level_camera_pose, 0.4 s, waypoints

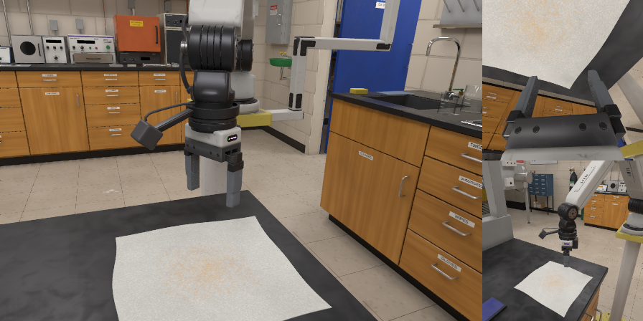R -34 203 441, 0 100 0, -76 0 64, 68. Camera 1194, 1 34 94, 100 -4 0
R492551360500600500424500564068

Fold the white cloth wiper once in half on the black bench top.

R489557354499600500451500587068
